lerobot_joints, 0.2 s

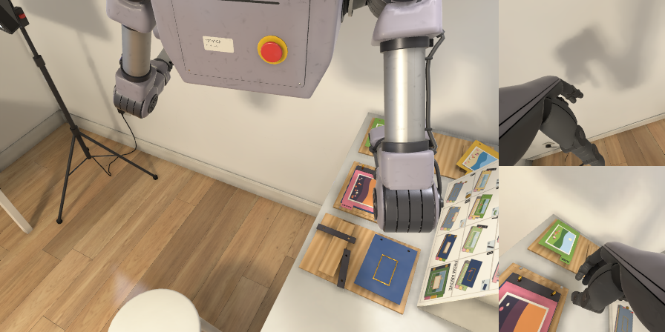R joints -42 12 116 -12 -41 36, 239 -345 826, 0 1 -100, 95 -31 0, 20, tips 15 30 124, 22 65 125, 5 64 125, -11 40 66, -27 38 60. L joints 0 21 100 19 -62 4, 487 386 893, 0 0 -100, -100 0 0, 96, tips 15 12 123, 26 -105 124, 5 -106 125, -16 -106 122, -40 -102 103. Torso joints 644. Base. Camera -591 -180 1619, 65 23 -73, 28 -96 -5
{"right_j1.pos": -42.1, "right_j2.pos": 11.8, "right_j3.pos": 116.0, "right_j4.pos": -11.8, "right_j5.pos": -40.6, "right_j6.pos": 35.9, "right_grip.pos": 21, "right_thumb_x.pos": 14.8, "right_thumb_y.pos": 29.6, "right_thumb_z.pos": 124.1, "right_index_x.pos": 22.0, "right_index_y.pos": 64.6, "right_index_z.pos": 125.3, "right_middle_x.pos": 5.0, "right_middle_y.pos": 64.5, "right_middle_z.pos": 125.1, "right_ring_x.pos": -11.3, "right_ring_y.pos": 40.3, "right_ring_z.pos": 66.1, "right_little_x.pos": -27.1, "right_little_y.pos": 37.8, "right_little_z.pos": 59.6, "left_j1.pos": -0.2, "left_j2.pos": 21.1, "left_j3.pos": 99.8, "left_j4.pos": 19.0, "left_j5.pos": -61.9, "left_j6.pos": 4.0, "left_grip.pos": 100, "left_thumb_x.pos": 15.0, "left_thumb_y.pos": 12.0, "left_thumb_z.pos": 123.1, "left_index_x.pos": 25.9, "left_index_y.pos": -105.4, "left_index_z.pos": 124.4, "left_middle_x.pos": 5.0, "left_middle_y.pos": -106.2, "left_middle_z.pos": 125.3, "left_ring_x.pos": -16.1, "left_ring_y.pos": -106.3, "left_ring_z.pos": 121.7, "left_little_x.pos": -39.7, "left_little_y.pos": -102.0, "left_little_z.pos": 103.2, "t1.pos": 643.8, "forward.pos": 0.0, "left.pos": 0.0, "turn_left.pos": 0.0}

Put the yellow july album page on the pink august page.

{"right_j1.pos": -38.9, "right_j2.pos": 15.9, "right_j3.pos": 114.0, "right_j4.pos": -15.6, "right_j5.pos": -47.2, "right_j6.pos": 52.9, "right_grip.pos": 39, "right_thumb_x.pos": 14.8, "right_thumb_y.pos": 18.6, "right_thumb_z.pos": 124.1, "right_index_x.pos": 23.0, "right_index_y.pos": 74.6, "right_index_z.pos": 125.3, "right_middle_x.pos": 5.0, "right_middle_y.pos": 74.5, "right_middle_z.pos": 125.1, "right_ring_x.pos": -11.5, "right_ring_y.pos": 40.4, "right_ring_z.pos": 66.2, "right_little_x.pos": -26.7, "right_little_y.pos": 37.8, "right_little_z.pos": 58.9, "left_j1.pos": -0.2, "left_j2.pos": 21.0, "left_j3.pos": 99.7, "left_j4.pos": 18.9, "left_j5.pos": -61.9, "left_j6.pos": 4.0, "left_grip.pos": 100, "left_thumb_x.pos": 15.0, "left_thumb_y.pos": 12.0, "left_thumb_z.pos": 123.1, "left_index_x.pos": 25.9, "left_index_y.pos": -105.4, "left_index_z.pos": 124.4, "left_middle_x.pos": 5.0, "left_middle_y.pos": -106.2, "left_middle_z.pos": 125.3, "left_ring_x.pos": -16.1, "left_ring_y.pos": -106.3, "left_ring_z.pos": 121.7, "left_little_x.pos": -39.7, "left_little_y.pos": -102.0, "left_little_z.pos": 103.2, "t1.pos": 643.8, "forward.pos": 0.0, "left.pos": 0.1, "turn_left.pos": 0.0}
